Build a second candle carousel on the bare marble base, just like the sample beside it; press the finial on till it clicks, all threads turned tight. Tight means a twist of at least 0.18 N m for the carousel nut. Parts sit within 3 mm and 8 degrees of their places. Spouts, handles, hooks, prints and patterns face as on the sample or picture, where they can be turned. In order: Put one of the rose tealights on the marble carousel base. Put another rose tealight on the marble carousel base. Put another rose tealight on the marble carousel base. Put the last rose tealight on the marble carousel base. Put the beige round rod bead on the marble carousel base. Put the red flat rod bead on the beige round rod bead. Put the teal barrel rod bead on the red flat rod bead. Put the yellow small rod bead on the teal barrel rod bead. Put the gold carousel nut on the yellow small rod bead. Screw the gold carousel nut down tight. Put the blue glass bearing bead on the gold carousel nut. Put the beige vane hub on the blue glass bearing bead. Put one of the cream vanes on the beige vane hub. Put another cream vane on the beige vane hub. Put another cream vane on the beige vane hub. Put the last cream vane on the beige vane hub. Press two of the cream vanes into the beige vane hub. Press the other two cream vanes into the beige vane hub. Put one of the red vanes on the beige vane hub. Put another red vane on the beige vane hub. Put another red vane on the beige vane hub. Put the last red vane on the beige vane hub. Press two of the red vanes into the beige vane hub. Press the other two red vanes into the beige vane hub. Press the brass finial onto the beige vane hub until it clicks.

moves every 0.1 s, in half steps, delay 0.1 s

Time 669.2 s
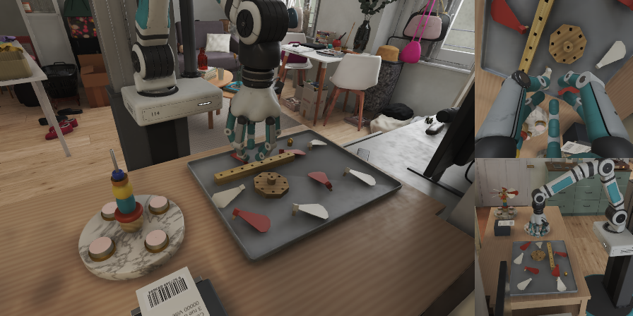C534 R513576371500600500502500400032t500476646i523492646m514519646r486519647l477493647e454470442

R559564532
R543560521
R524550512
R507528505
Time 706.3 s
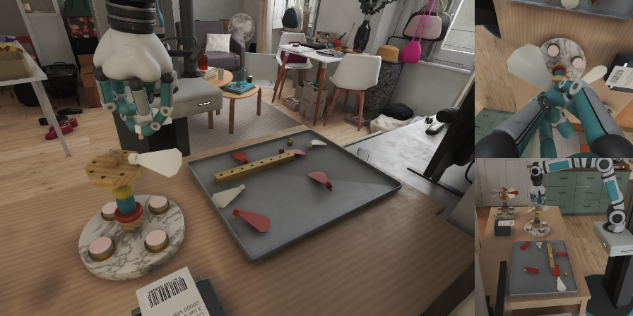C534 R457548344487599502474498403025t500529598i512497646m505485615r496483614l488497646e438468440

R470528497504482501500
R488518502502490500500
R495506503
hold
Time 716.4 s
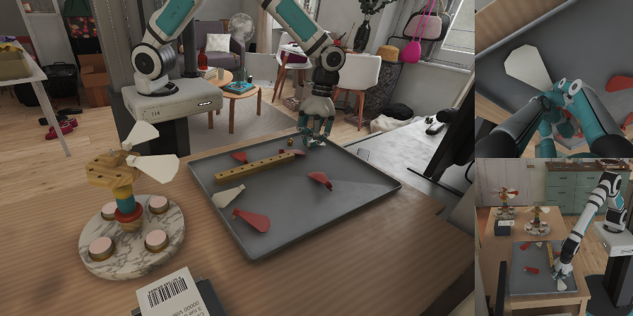C534 R559599425490597478424478438026t500529598i512496646m505485615r496483614l488497646e483481459

R496448499
R487436494502490502500
R476436484503480505500
R459436469505472507500
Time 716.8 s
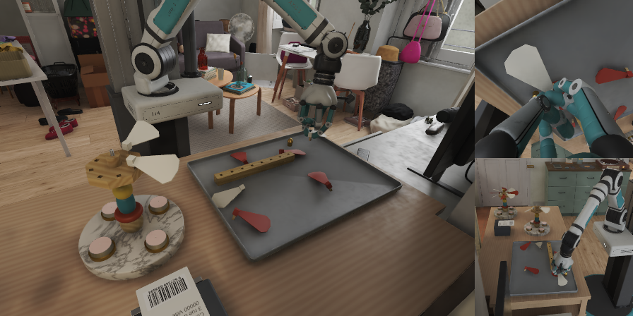C534 R558588424490597478428478434026t500529598i512496646m505485615r496483614l488497646e479478460

R442438458505466507500
R433444450505464507500
R429450450505464507500
R430454448505464507500
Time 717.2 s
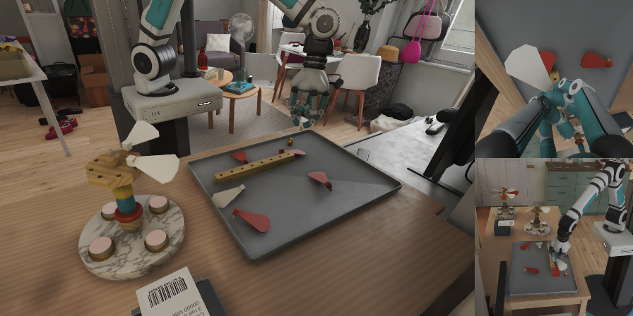C534 R545576414491597479448477417026t500529598i512496646m505485615r496483614l488497646e467471459

R428454447505464507500
R428456447505464507500
R426458447505464507500
R426460445505464509500
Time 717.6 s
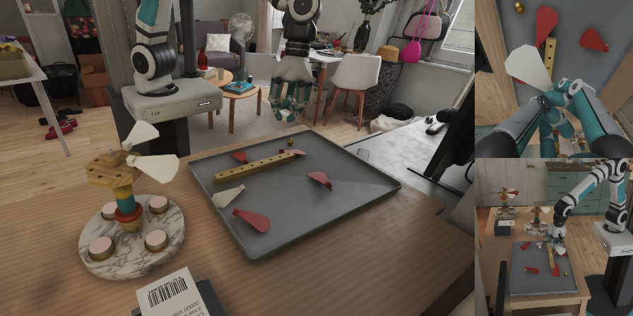C534 R528565401492598481477480405026t500529598i512496646m505485615r496483614l488497646e451465460

R426462445505464509500
R426464447503464507500
R424464447503464507500
R424464447505464507500
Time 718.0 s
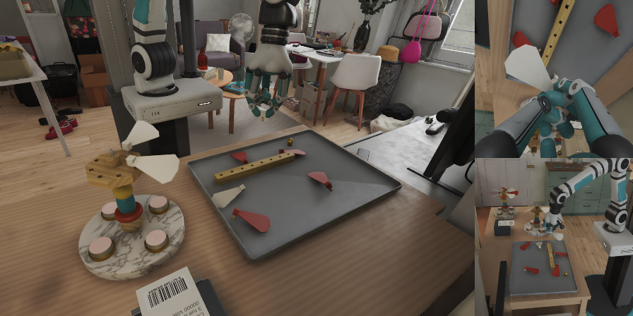C534 R514558390493598482502482402025t500529598i512496646m505485615r496483614l488497646e444463461

R424466445505464507500
R422468444503464507500
R422468444503464507500
R422470446505464505500
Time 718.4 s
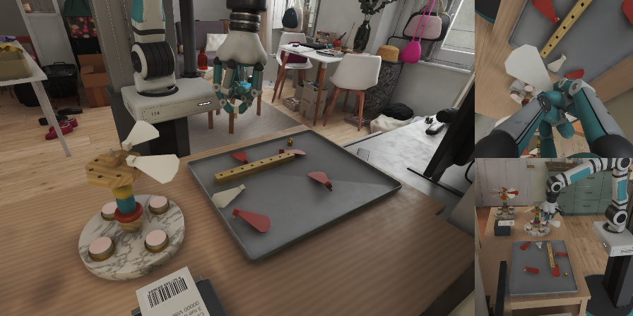C534 R495550376493598483533486407026t500529598i512496646m505485615r496483614l488497646e437462463

R422474446505464505500
R420476444503464507500
R420476444503464507500
R420480444503464507500
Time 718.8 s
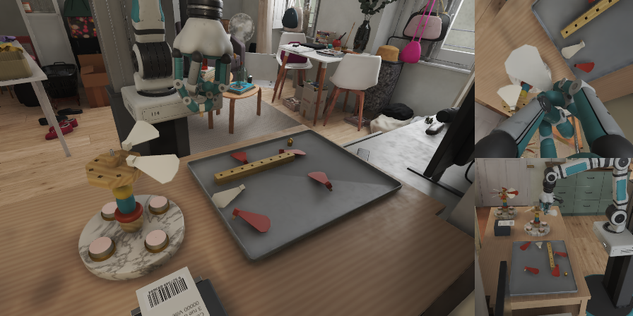C534 R478545364494599485558491419025t500529598i512496646m505485615r496483614l488497646e435462461

R420484446503464505500
R418488446503464505500
R418492446503464505500
R418500446503462505500
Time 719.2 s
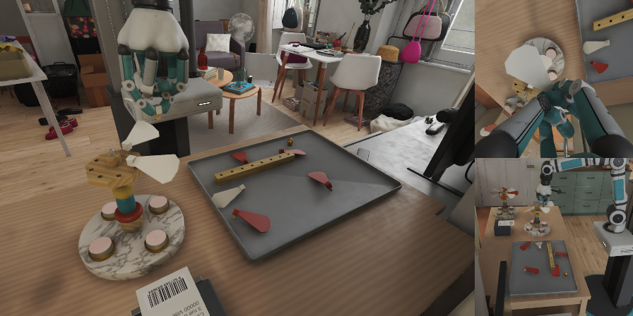C534 R462542353495599486576495435026t500529598i512496646m505485615r496483614l488497646e434462457

R420508446503462507500
R425522451501466506500
R434534460501468504500
R456538474502472502500
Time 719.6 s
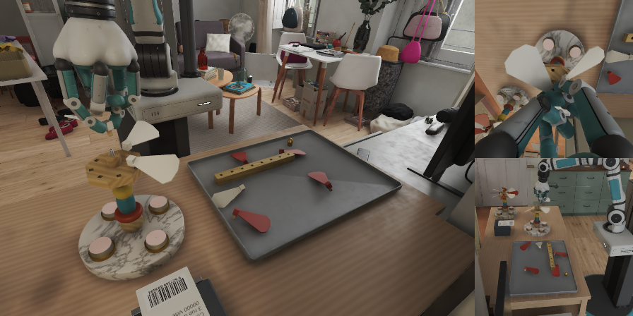C534 R444547340495599488592500461025t500529598i512496646m505485615r496483614l488497646e432465447

R478538488502480502500
R490524498500490502500
R496506501
hold
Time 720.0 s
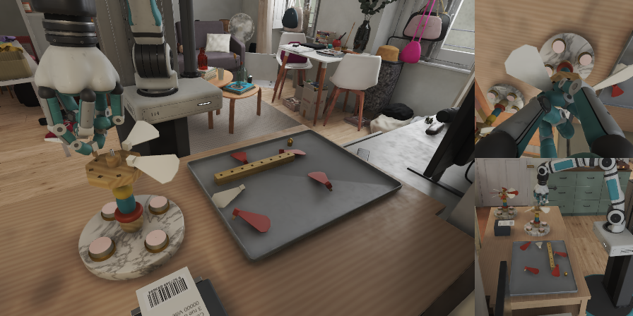C534 R441553339495599488595501470026t500529598i512496646m505485615r496483614l488497646e432466444

hold
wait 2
R500498502
hold
R500498502
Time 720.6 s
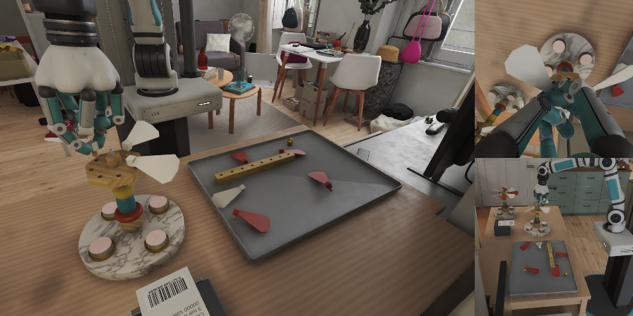C534 R441553339495599488595501469025t500529598i512496646m505485615r496483614l488497646e432466444

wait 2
R498502502
R498506500
R498506500
R500506502
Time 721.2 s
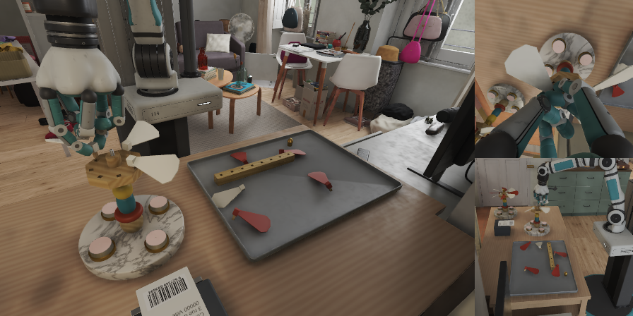C534 R441553338495599488595501469026t500529598i512496646m505485615r496483614l488497646e432466444

R499504504
R498504502
R498504502500498498500
R498506502
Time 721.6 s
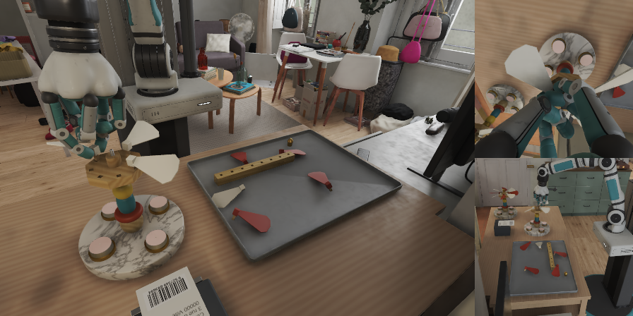C534 R441555338495599488595501470025t500529598i512496646m505485615r496483614l488497646e432466444

R498504502500498498500
R498504502500496498500
R498504502500498498500
hold
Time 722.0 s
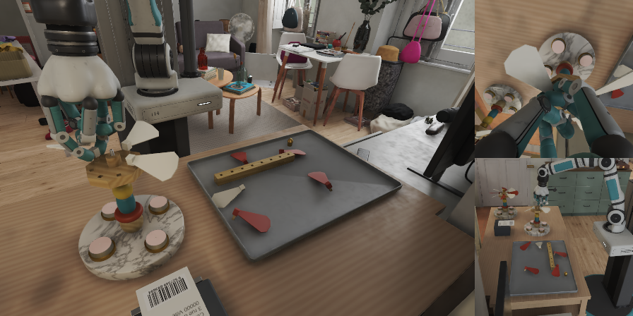C534 R441556338497599488596499472026t500529598i511496646m505485615r496483614l488497646e432466443

hold
R500500502i509497500l493498500
Ri512496500l488496500
Ri512496500l488496500
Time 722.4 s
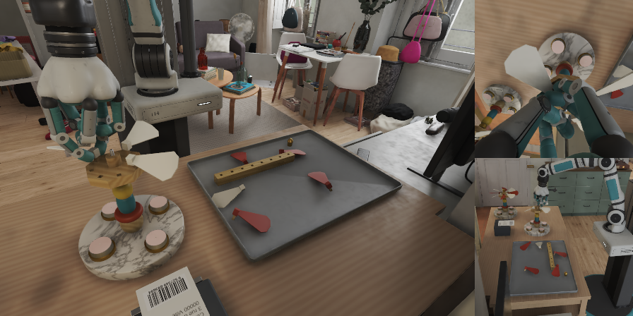C534 R441556338497599488596499471025t500529598i514495645m505485615r496483614l485496646e432466443

Ri507498501l494498501
Ri500500501l501500501
Ri497501501
Rl503500500
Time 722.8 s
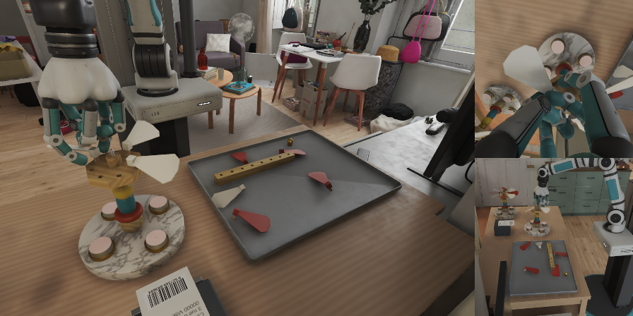C534 R441556338497599488596499471026t500529598i523492646m505485615r496483614l477493647e432466443

hold
hold
R500476502502498500500l501500500
R504456503502494498500
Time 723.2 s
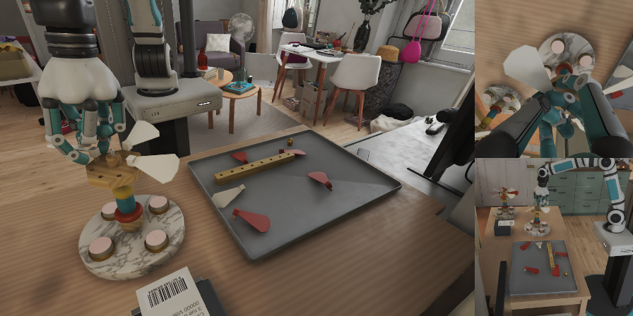C534 R441556338497599488596499472025t500529598i520493647m505485615r496483614l480493647e432466443

R521452506504490499500
R543460511506486499500
R568476520509480497500
R584492530509476495500
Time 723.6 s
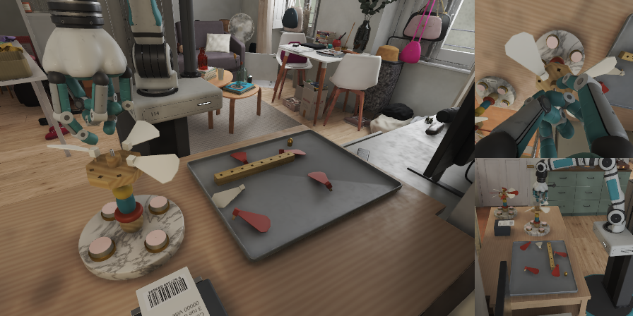C534 R451546341500600493598499483026t500529598i520493647m505485615r496483614l481494647e433466444

R589510537509474495500
R588524541511474496500
R584536543511474494500
R580544542509474493500
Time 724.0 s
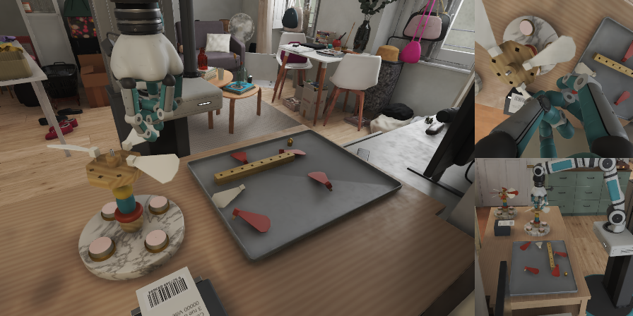C534 R468550348503600500600497500026t500529598i520493647m505485615r496483614l481494647e437466444

R576550543509474493500
R572554543509474493500
R568560540510474491500
R564564539508474491500
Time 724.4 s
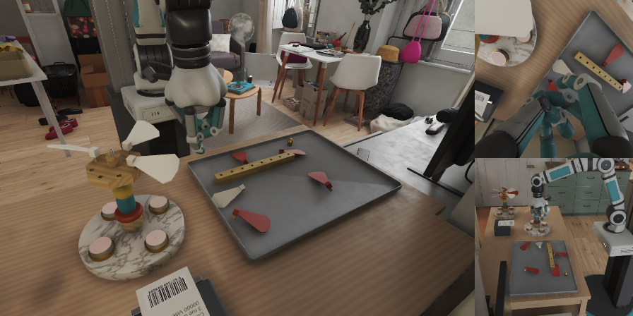C534 R486562358506600508598492520026t500529598i520493647m505485615r496483614l481494647e442468442

R560570539508474491500
R555574536508474489500
R550578531508476489500
R542576527506476489500
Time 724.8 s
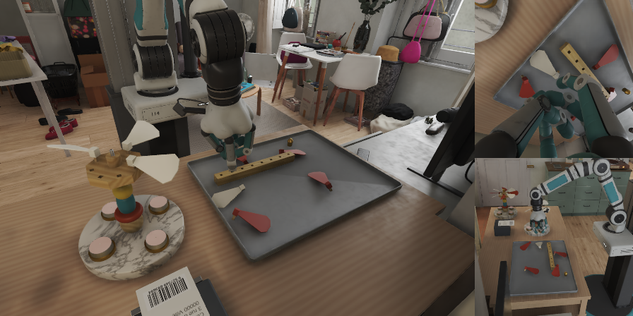C534 R499578366510598516591484538026t500529598i520493647m505485615r496483614l481494647e448471437

R527564519506480491500
R514548513503486494500
R505526505501494496500
hold
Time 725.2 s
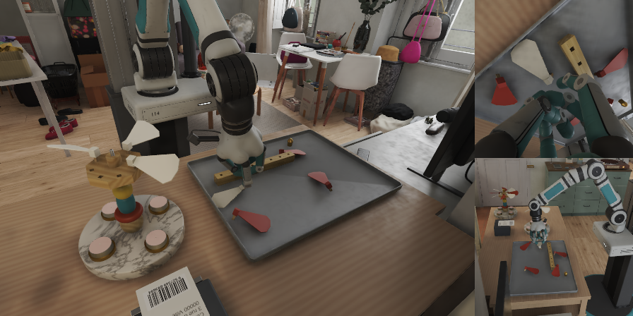C534 R505592370513597521584478549025t500529598i520493647m505485615r496483614l481494647e453476431

hold
R496498501500500500500
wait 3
R498498500
hold
hold
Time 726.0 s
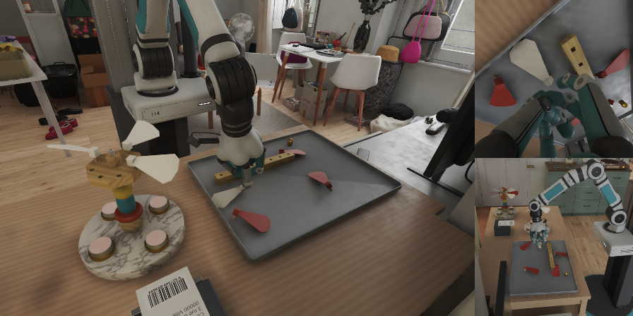C534 R505592370513597521584478549025t500529598i520493647m505485615r496483614l481494647e453476431

hold
R496512499
R496526499
R496530499
R498524502
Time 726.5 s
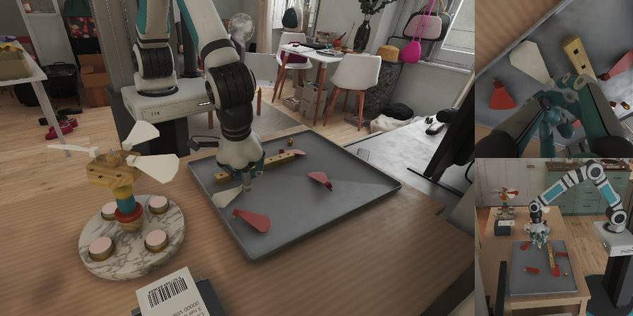C534 R505596369513597521584478549026t500529598i520493647m505485615r496483614l481494647e454477429

R498514502
hold
hold
hold
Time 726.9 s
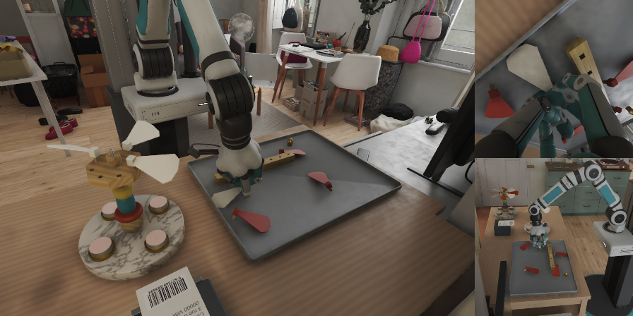C534 R505599369513597521584478549025t500529598i520493647m505485615r496483614l481494647e455478428

Ri492503500l508503500
hold
hold
hold
Ri496501499l503501499
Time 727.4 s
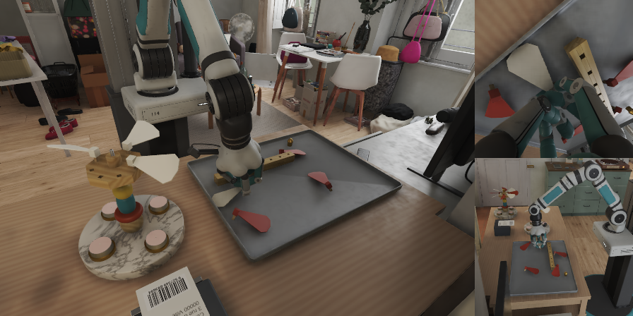C534 R505599369513597521584478549026t500529598i514496647m505485615r496483614l487496647e455478428

Ri494501499l504501498
Ri492501498l505500497
Ri491501496l507500496
Ri491501495l508500496
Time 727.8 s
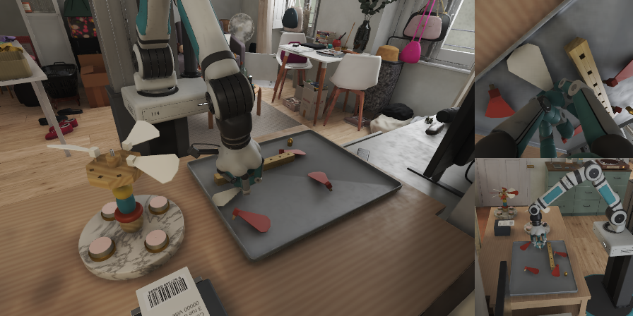C534 R505599369513597521584478549025t500529598i512496648m505485615r496483614l487496647e455478428

Ri491501494l508500496
hold
hold
R498474502
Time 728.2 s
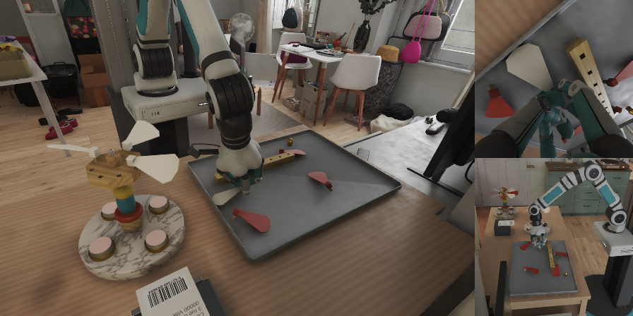C534 R505599369513597521584478549026t500529598i512497647m505485615r496483614l488496647e455478428

R496448501500498500500
R490428500496492499500
R482416499492486497500
R470408499492482497500
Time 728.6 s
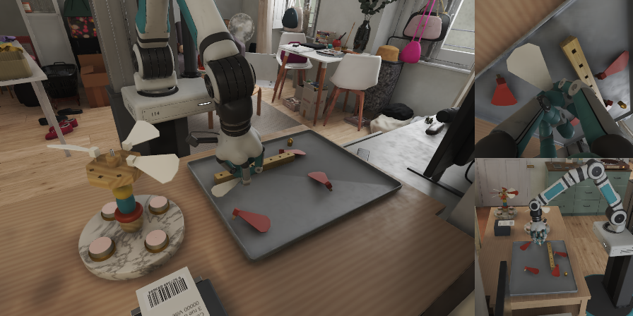C534 R504589369513597520583478552026t500529598i512497647m505485615r496483614l488496647e452475432

R458404497492480497500
R451406492490480496500
R445410487490478498500
R438416481490478498500
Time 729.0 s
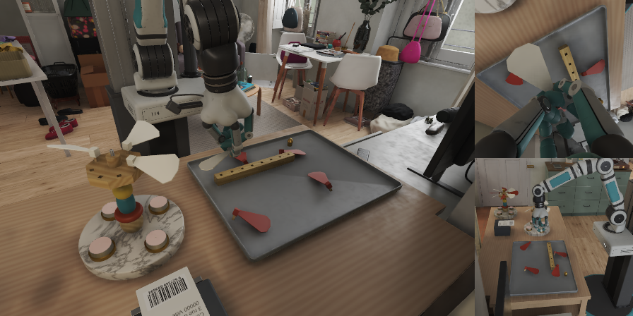C534 R494566368513598514572481566026t500529598i512497647m505485615r496483614l488496647e442467445

R433420475490480498500
R429428466490480498500
R428436457490478498500
R425446451492478499500
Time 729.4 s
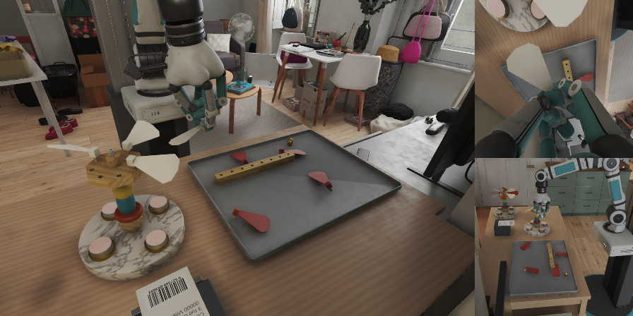C534 R480550361513599508560485578026t500529598i512497647m505485615r496483614l488496647e437465449

R424454445492480501500
R424466436490480500500
R424478432490478500500
R425496428490478500500
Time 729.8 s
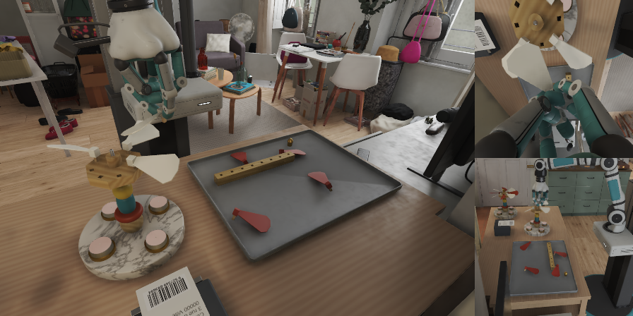C534 R465541350513599504549490587025t500529598i512497647m505485615r496483614l488496647e435466445

R429510427490480500500
R440530433490482500500
R454544446490482500500
R473550467492484501500
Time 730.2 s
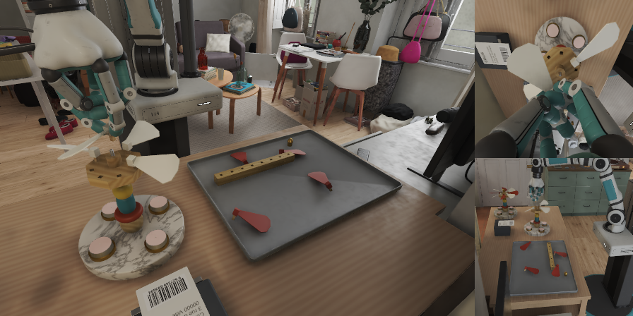C534 R449545332513599499532497595026t500529598i512497647m505485615r496483614l488496647e432471432

R486544486494490501500
R496524497496496501500
R500506502
hold
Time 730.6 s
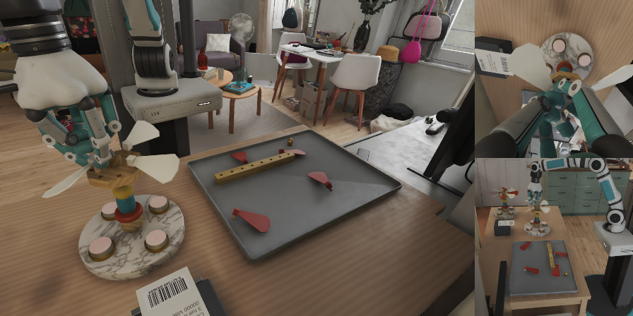C534 R446553328513599496526500597025t500529598i512497647m505485615r496483614l488496647e431472430

hold
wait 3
R500498502
hold
hold
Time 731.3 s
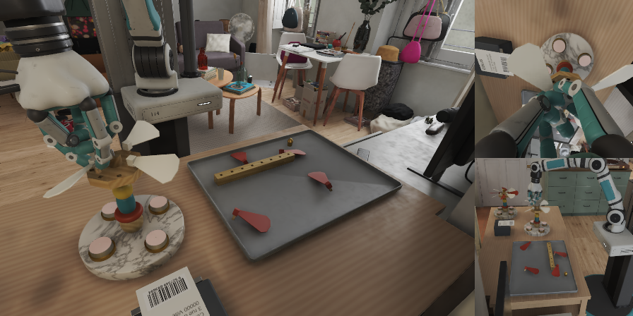C534 R447553328512599496526501597025t500529598i512497647m505485615r496483614l488496647e431472431

R500498502
hold
R500500502
R500504500
R500506500
R500506502
R500504502
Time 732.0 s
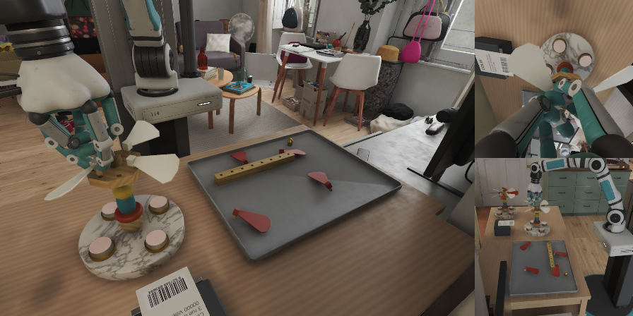C534 R447554328512599496526501597026t500529598i512497647m505485615r496483614l488496647e432472430

R500504502
R500504502498498500500
R500504502498496502500
R499504504500494502500
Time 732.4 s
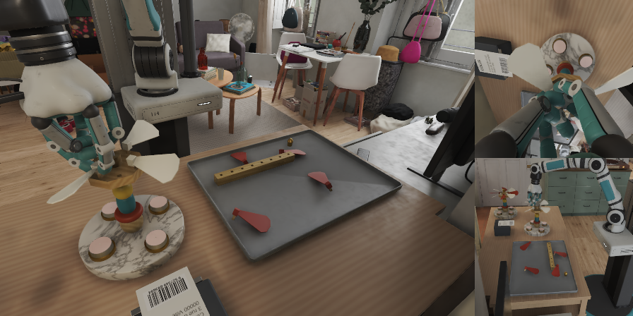C534 R447555328512599496526501597025t500529598i512497647m505485615r496483614l488496647e432472430

R500506502500494500500
R498506502
hold
R500500502
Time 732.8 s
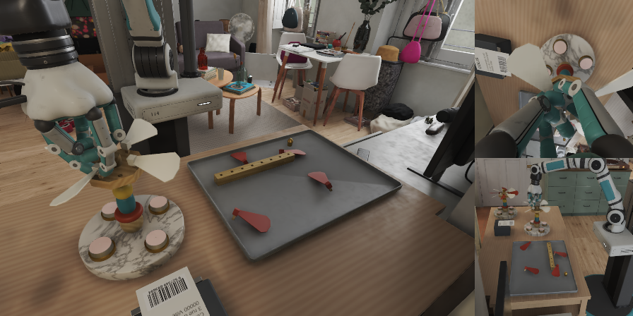C534 R447556328512599496522502597026t500529598i511497646m505485615r496483614l488496647e432472430

hold
hold
hold
Ri512496500l490497500
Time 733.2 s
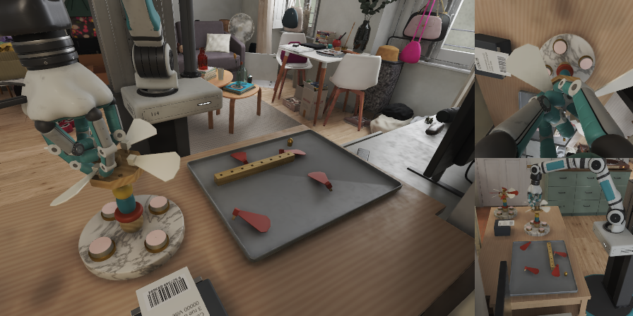C534 R447556328512599496522502597025t500529598i511497646m505485615r496483614l487496647e432472430

Rl488496500
Ri512496500l488496500
Ri506498501l495498501
Ri500500501l502500501
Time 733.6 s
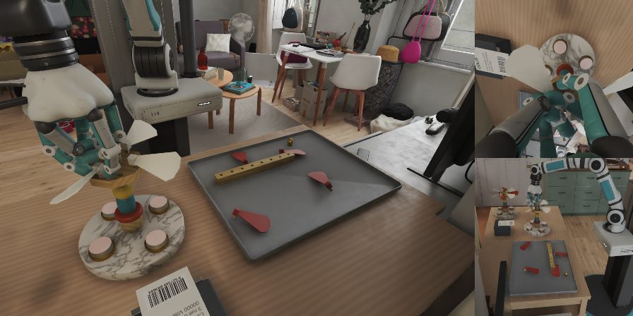C534 R447557328512599496522501597026t500529598i521493646m505485615r496483614l478493646e432472430

Ri497501501l504501500
hold
hold
hold
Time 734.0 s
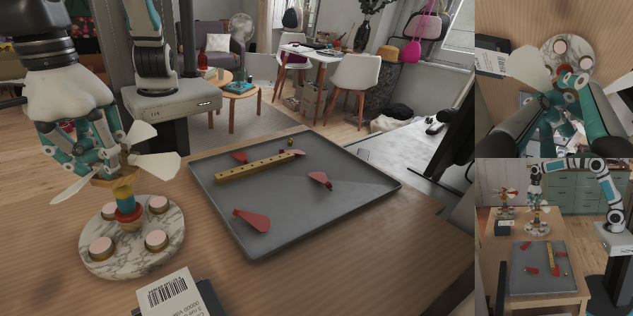C534 R447556328512599496522502597026t500529598i521494647m505485615r496483614l479493647e432472430

Ri499500500
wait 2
R499476504500500502500
R501456506501500504500
R503448517503500507500
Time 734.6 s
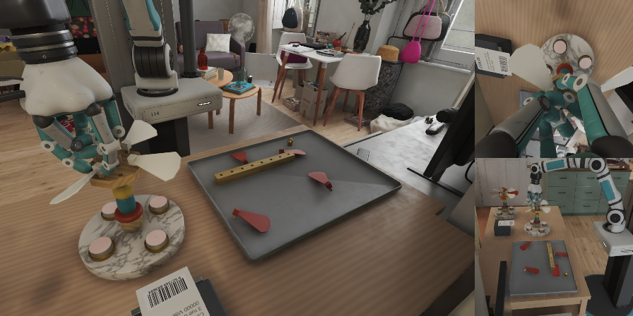C534 R447552329510599496522502597026t500529598i519494647m505485615r496483614l480493647e432471431

R505456529503502509500
R509472540504502511500
R511494542504502511500
R508514534503502509500
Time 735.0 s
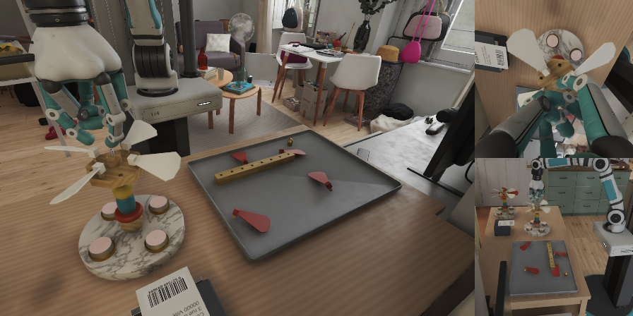C534 R449546335504600498523501597025t500529598i519494647m505485615r496483614l480493647e433469436

R504524523503500507500
R502516511
hold
hold
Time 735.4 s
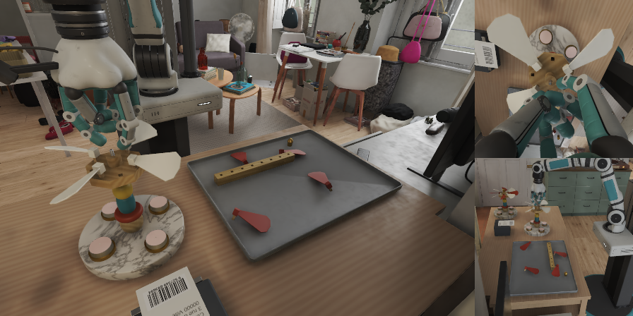C534 R450550339500600500523500597026t500529598i519494647m505485615r496483614l480493647e434468438

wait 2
Ri513496500l487496500
Ri512496499
Ri514496500l486495500
Ri510497500l491497500
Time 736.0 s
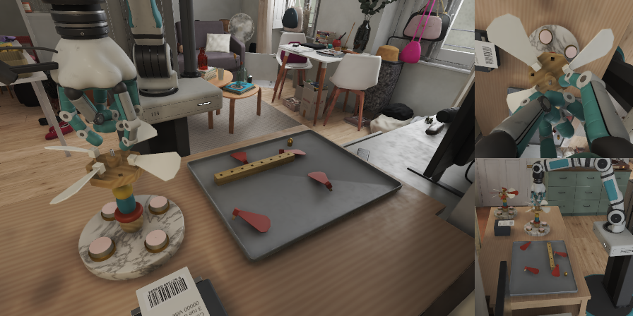C534 R450550339500600500523500597025t500529598i529491646m505485615r496483614l470490647e434468438

hold
hold
hold
hold
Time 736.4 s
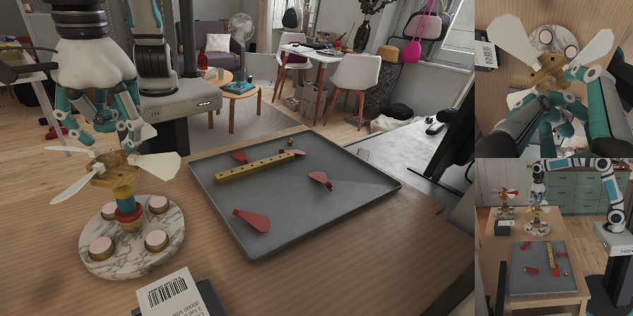C534 R450550339500600500523500597026t500529598i537488647m505485615r496483614l463488647e434468438

hold
hold
R498508502500496500500
R497514504500492500500
R497516504
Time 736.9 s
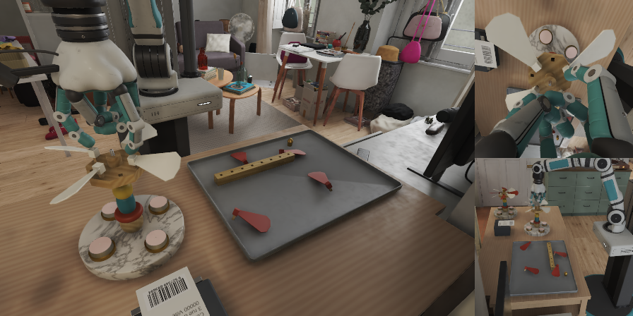C534 R450551339500600500520500598025t500529598i537488647m505485615r496483614l463488647e434468438

R498514502500498500500
R498522502
R500528502502500502500i502499502
R500532502503500505500i504498503l498499502
